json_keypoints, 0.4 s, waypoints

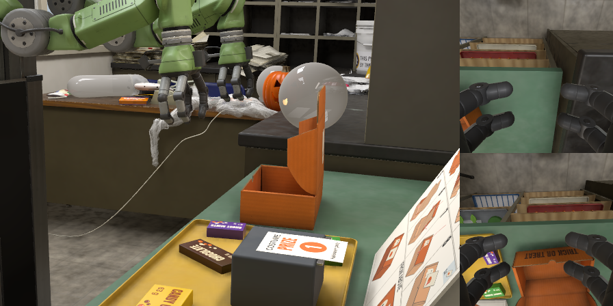R 481 -129 182, 14 0 -99, 0 100 0, 61, tips 18 -38 137, 18 39 138, -18 39 138, -18 -39 138. L 480 216 182, 14 0 -99, 0 100 0, 48, tips 18 32 130, 18 -32 131, -18 -32 130, -18 32 130. Base. Camera 935 -1198 369, -31 93 -22, 95 32 3
{"right": {"points": [464.0, -128.8, 300.5, 480.8, -169.9, 181.9, 481.0, -88.9, 181.5], "thumb": [18.3, -38.2, 137.4], "index": [18.4, 38.8, 137.5], "middle": [-18.4, 39.3, 137.6], "ring": [-18.4, -39.2, 137.7]}, "left": {"points": [463.3, 215.8, 300.4, 480.5, 249.6, 181.7, 480.2, 182.0, 181.6], "thumb": [18.2, 31.8, 130.5], "index": [18.4, -31.9, 130.8], "middle": [-18.4, -31.6, 130.4], "ring": [-18.4, 31.7, 130.4]}, "base": [0.0, 0.0, 0.000]}

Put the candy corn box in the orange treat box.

{"right": {"points": [464.1, -128.9, 300.4, 480.8, -202.5, 181.9, 481.0, -56.4, 181.2], "thumb": [18.3, -72.8, 146.5], "index": [18.4, 73.7, 146.1], "middle": [-18.4, 74.0, 146.1], "ring": [-18.4, -73.8, 146.3]}, "left": {"points": [463.3, 215.8, 300.3, 480.5, 249.7, 181.5, 480.2, 181.8, 181.5], "index": [18.4, -32.0, 131.0], "middle": [-18.4, -31.8, 130.5], "ring": [-18.4, 31.5, 130.3]}, "base": [0.0, -0.1, 0.000]}
